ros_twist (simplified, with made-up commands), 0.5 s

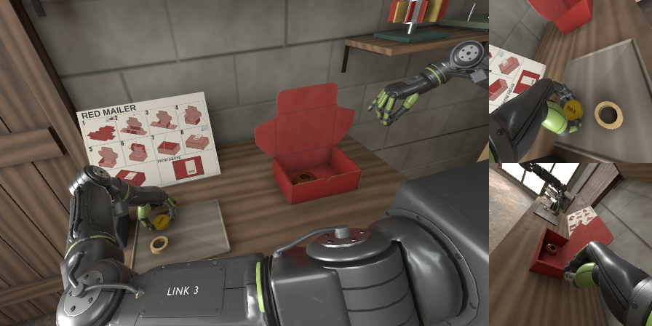R 453 -196 1043, 7 25 -97, 26 93 26, 0, tips 14 41 124, 21 51 126, 4 50 125, -12 51 122, -28 90 109. L 461 497 867, -1 0 -100, -48 88 1, 41, tips 15 -18 124, 24 -73 125, 6 -75 125, -10 -40 60, -21 -40 55. Base. Camera -64 351 1379, 80 -17 -57, -26 -96 -8

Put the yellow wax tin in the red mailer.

right_twist: {linear: {x: 0.000, y: 0.000, z: 0.000}, angular: {x: 0.00, y: 0.00, z: 0.00}}
right_gripper: {position: 0.000}
right_thumb: {thumb_x: 0.000, thumb_y: 0.000, thumb_z: 0.000}
right_index: {index_x: 0.000, index_y: 0.000, index_z: 0.000}
right_middle: {middle_x: 0.000, middle_y: 0.000, middle_z: 0.000}
right_ring: {ring_x: 0.000, ring_y: 0.000, ring_z: 0.000}
right_little: {little_x: 0.000, little_y: 0.000, little_z: 0.000}
left_twist: {linear: {x: -0.001, y: -0.001, z: 0.067}, angular: {x: 0.00, y: 0.00, z: 0.00}}
left_gripper: {position: 0.026}
left_thumb: {thumb_x: 0.000, thumb_y: 0.009, thumb_z: 0.001}
left_index: {index_x: 0.002, index_y: -0.005, index_z: 0.001}
left_middle: {middle_x: 0.000, middle_y: -0.006, middle_z: 0.002}
left_ring: {ring_x: 0.000, ring_y: -0.002, ring_z: -0.003}
left_little: {little_x: -0.001, little_y: -0.003, little_z: -0.006}
cmd_vel: {linear: {x: 0.000, y: 0.000}, angular: {z: 0.000}}
